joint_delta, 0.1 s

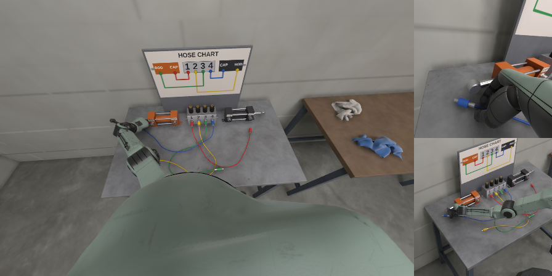R joints -24 47 30 -43 -53 110, 840 224 20, 39 25 -89, 53 -85 0, 10, tips 20 35 149, 21 77 150, 8 52 90, -13 48 79. Torso joints 724. Base. Head -20 57. Camera 95 -24 831, 51 -19 -84, -35 -94 0

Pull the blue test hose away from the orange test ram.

R499516463489514518495t500505500i501495500m500500500r500500500
